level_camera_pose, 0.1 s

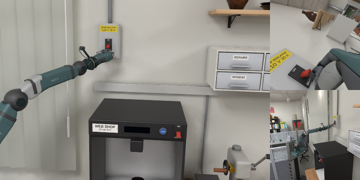R -151 141 1650, 7 -30 95, 100 -2 -8, 0, tips 21 44 81, 18 48 125, 6 44 74. Camera 1814, 1 22 98, 100 -2 0
R462535663507470595600498492000t500500500i500500500m500500500

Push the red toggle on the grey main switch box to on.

R462532662507469595600498492000i499501500
